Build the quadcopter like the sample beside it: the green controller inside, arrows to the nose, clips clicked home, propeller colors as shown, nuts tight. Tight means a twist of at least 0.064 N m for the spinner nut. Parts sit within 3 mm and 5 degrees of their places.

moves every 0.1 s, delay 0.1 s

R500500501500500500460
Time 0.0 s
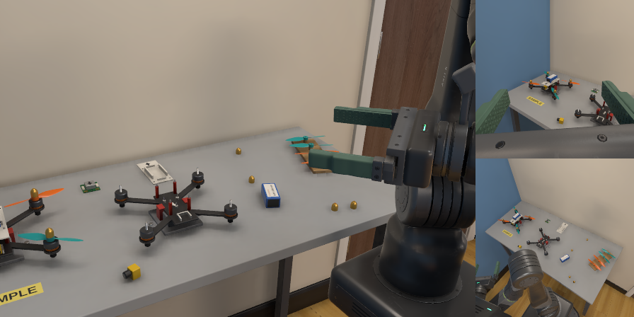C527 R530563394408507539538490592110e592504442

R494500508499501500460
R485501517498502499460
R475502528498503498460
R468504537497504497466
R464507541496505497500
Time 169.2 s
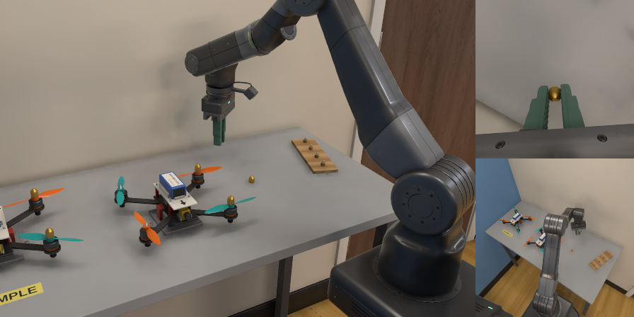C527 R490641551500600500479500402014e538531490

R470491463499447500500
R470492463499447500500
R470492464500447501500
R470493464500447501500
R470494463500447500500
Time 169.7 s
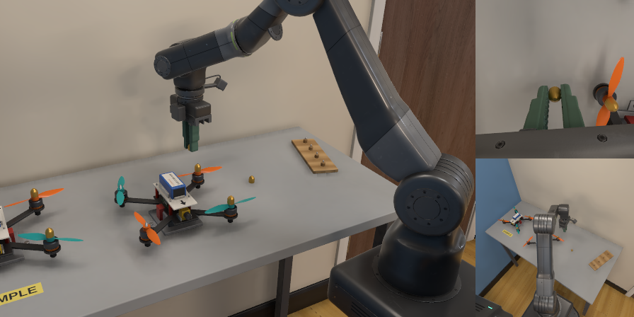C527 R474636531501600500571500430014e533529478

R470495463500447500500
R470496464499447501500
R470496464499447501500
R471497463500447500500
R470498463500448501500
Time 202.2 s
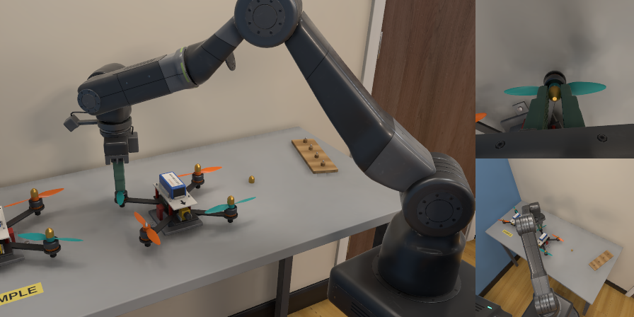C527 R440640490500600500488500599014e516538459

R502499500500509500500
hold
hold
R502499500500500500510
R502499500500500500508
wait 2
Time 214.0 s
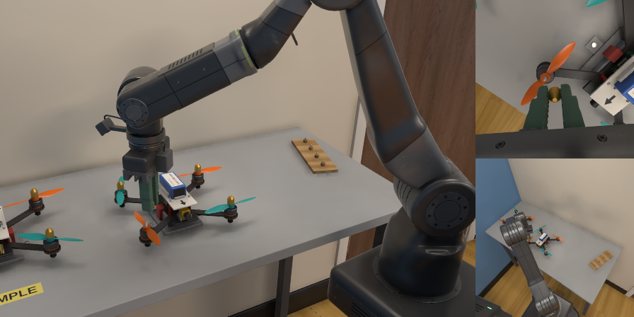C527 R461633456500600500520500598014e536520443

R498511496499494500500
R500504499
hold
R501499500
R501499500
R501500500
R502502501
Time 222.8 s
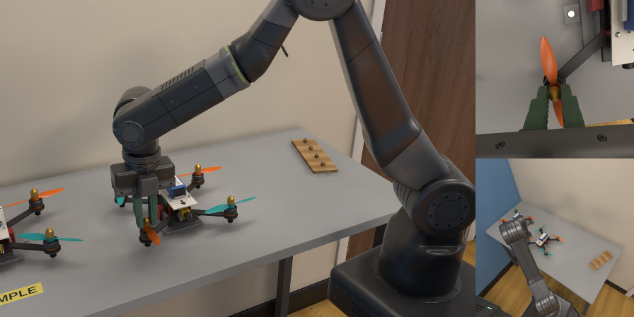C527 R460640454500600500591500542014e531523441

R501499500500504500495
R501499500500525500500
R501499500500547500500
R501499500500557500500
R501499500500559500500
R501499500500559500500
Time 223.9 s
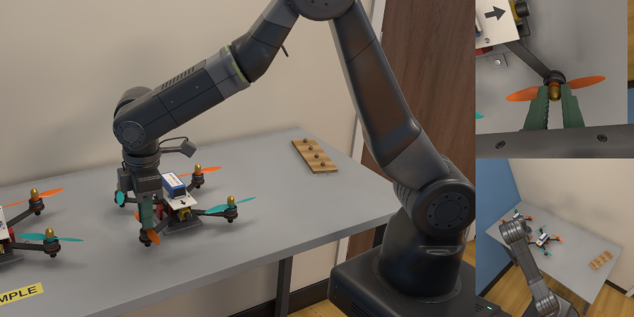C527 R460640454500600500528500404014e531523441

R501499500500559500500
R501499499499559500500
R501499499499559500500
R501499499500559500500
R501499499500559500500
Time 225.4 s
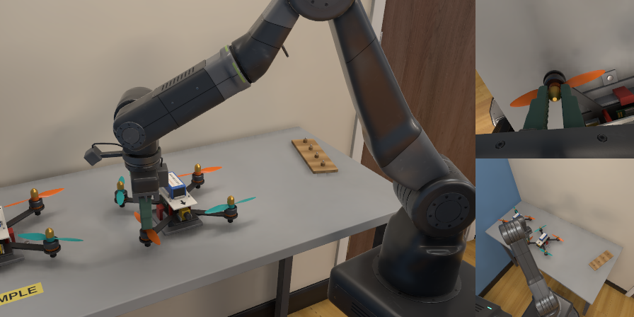C527 R460640454500600501478500598014e531523441

hold
R500498499500499501510
R500498499500499501508
hold
hold
R502499500500496500500
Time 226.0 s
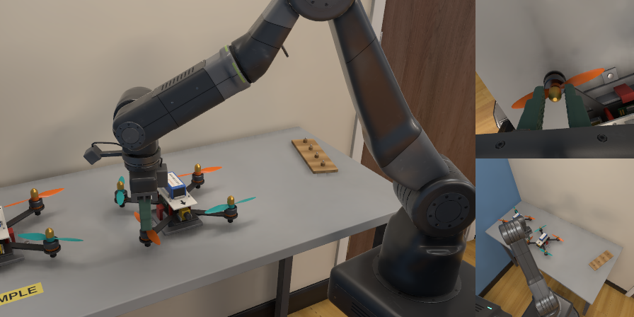C527 R460640454500600501480499598024e531523441

R502500501500475500500
R501500501500453500500
R501500500500443500500
R501500500500441500500
R501499500500441500500
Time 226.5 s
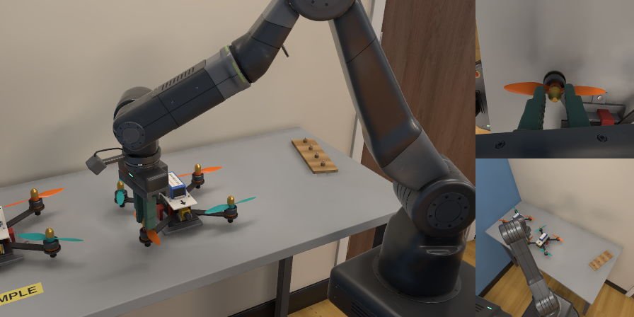C527 R460640454500600501428500570022e531523441

R501499500499441500500
R501499500499441500500
R501499500500441500500
R501499500500441500500
R501499500500441500500
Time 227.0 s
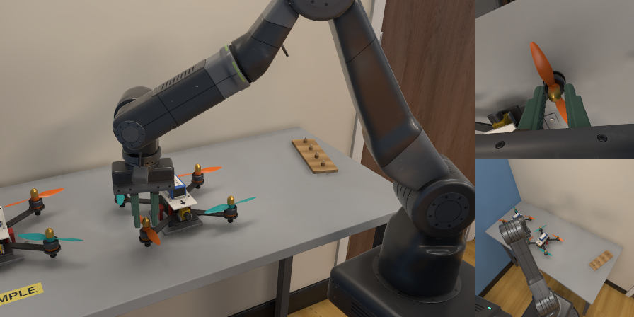C527 R460640454500600500406500466022e531523441

R501500500500441501500
R501500500500441501500
R501499500500441500500
R501499500500441500500
R501499500500440500500
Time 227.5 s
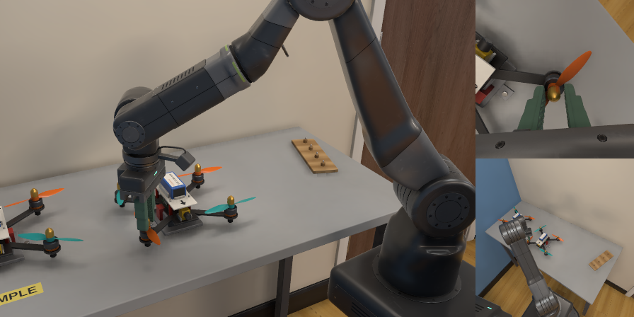C527 R460640454500600499490499401022e531523441

R501499501501440500500
R501499501500441500500
R501499500500441500500
R501499500500441501500
R501500500500441501500
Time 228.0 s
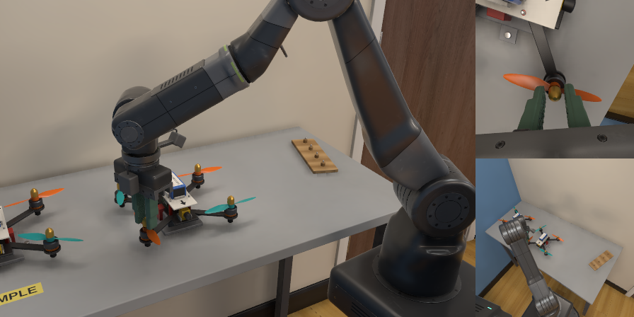C527 R460640454501600500586499448022e531523441

R501500500500441500500
R501499500500445500500
R501499500500466500500
R501499500500488500500
hold
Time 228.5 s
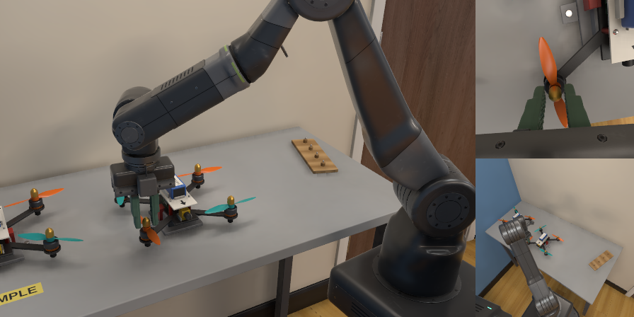C527 R460640454501600500591499541022e531523441

hold
R501499500500501500487
hold
hold
hold
hold
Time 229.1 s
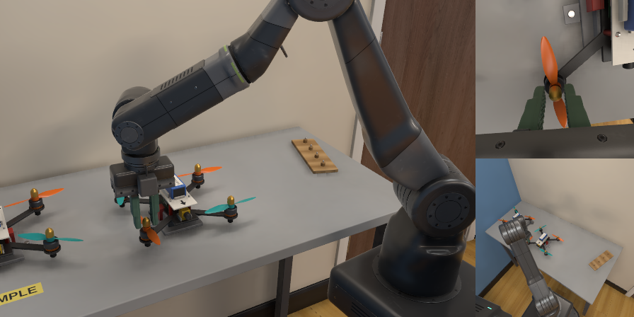C527 R460640454501600500591499542015e531523441

hold
R501500500500504501500
R501500500500524501495
R501499500500547500500
R501499500500557500500
R501499500500559500500
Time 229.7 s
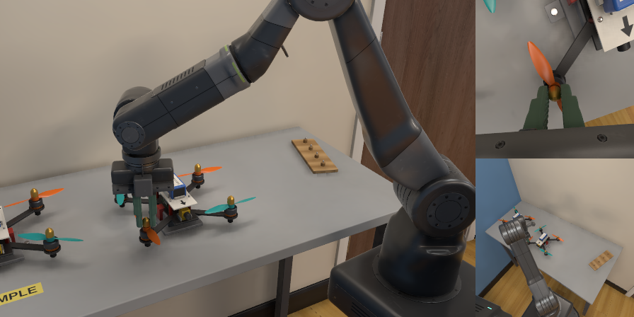C527 R460640454500600500600500506014e531523441

R501499500500559500500
R501499500500559500500
R501499500500559500500
R501499500500559500500
R501499500500559500500
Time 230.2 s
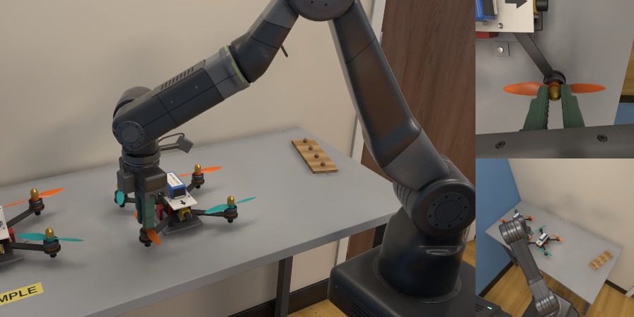C527 R460640454500600500549500413014e531523441

R501499500500559500500
R501499500500559500500
R501499500500560500500
R501499499500560500500
R501499499500559500500
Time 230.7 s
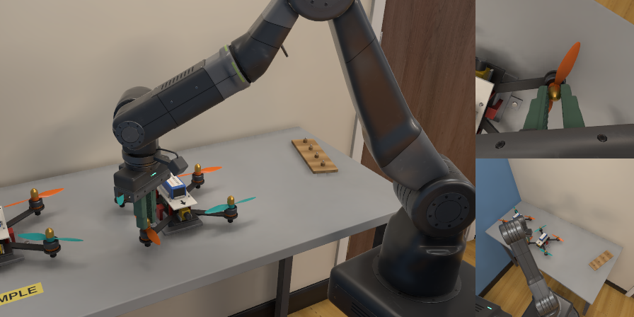C527 R460640454500600500443500418014e531523441

R501499499500559500500
R501499499500559500500
R501499499500559500500
R501499499500559500500
R501499499500559501500
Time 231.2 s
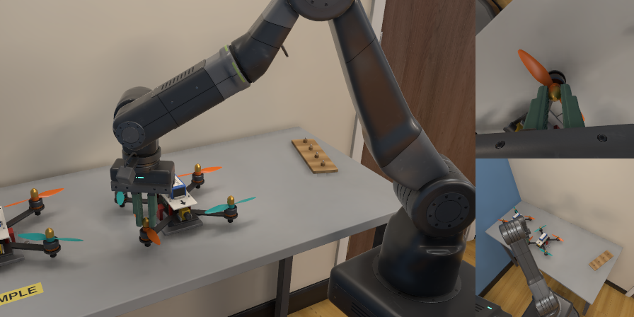C527 R460640455500600500401500516014e531523441

R501499499500559501500
R501499499500559500500
R501499500500555500500
R501499500500534500500
R501499500500512500500
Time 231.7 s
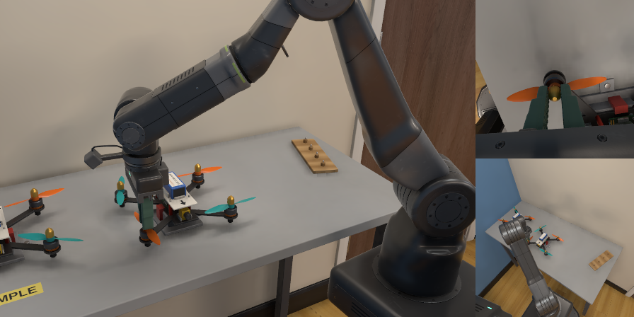C527 R460640454500600501469500595014e531523441

hold
hold
hold
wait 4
R501499500500500501510
R501499500500500501508
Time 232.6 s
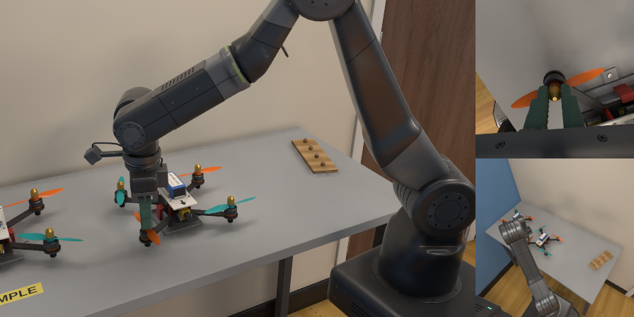C527 R460640454500600501479499598014e531523441

hold
hold
hold
hold
R501499500500487500500
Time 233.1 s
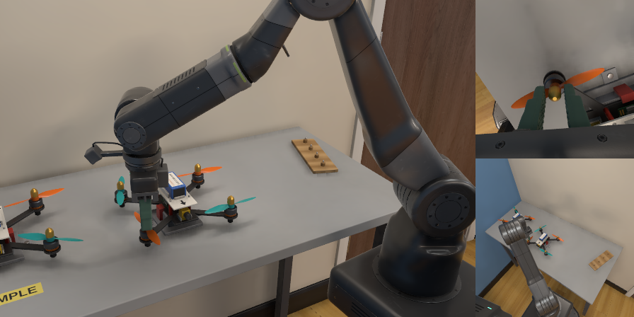C527 R460640454500600501479499598022e531523441

R501499500500463500500
R501500500500446500500
R501500500500442500500
R501499500500441500500
R501499500500441500500
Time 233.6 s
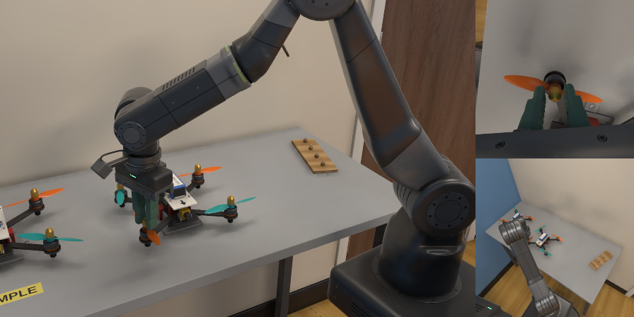C527 R460640454500600500415499552022e531523441

R501499501500441500500
R501499501500441500500
R501499500500441500500
R501500500500441500500
R501500500500441500500
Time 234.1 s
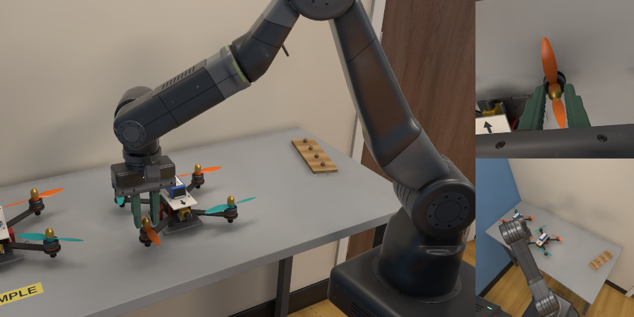C527 R460640454500600500416500446022e531523441

R501499500500441500500
R501499500500441500500
R501499500500440500500
R501499500500440500500
R501499500500441501500
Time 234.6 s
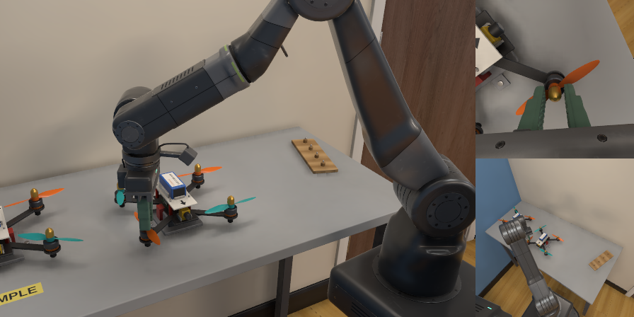C527 R460640454501600500513500401022e531523441

R501499500500441501500
R501499500500441500500
R501499500500441500500
R501500500500441500500
R501499500500441501500
